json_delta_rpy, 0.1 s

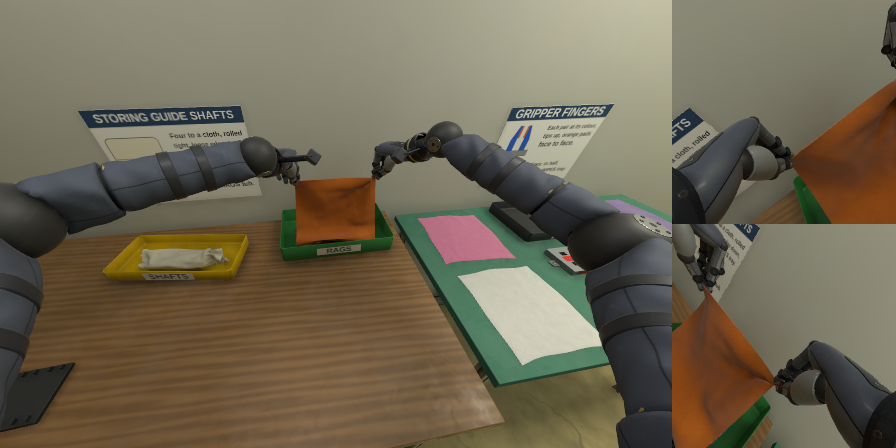R 745 -161 1084, 33 16 -93, 79 50 36, 0, tips 14 44 124, 22 52 126, 4 49 125, -12 47 122, -28 49 109. L 721 81 1084, 39 -10 -92, -92 5 -40, 0, tips 14 -43 125, 22 -50 126, 4 -47 124, -12 -47 122, -28 -49 109. Base. Head -3 38. Camera 137 -5 1379, 79 -4 -62, -5 -100 0

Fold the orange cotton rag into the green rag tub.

{"right": {"position": {"x": 7.3, "y": 0.7, "z": -6.5}, "rotation": {"roll": -0.5, "pitch": 0.7, "yaw": 0.0}}, "left": {"position": {"x": 7.0, "y": 1.4, "z": -6.3}, "rotation": {"roll": 0.0, "pitch": 0.5, "yaw": 0.0}}}
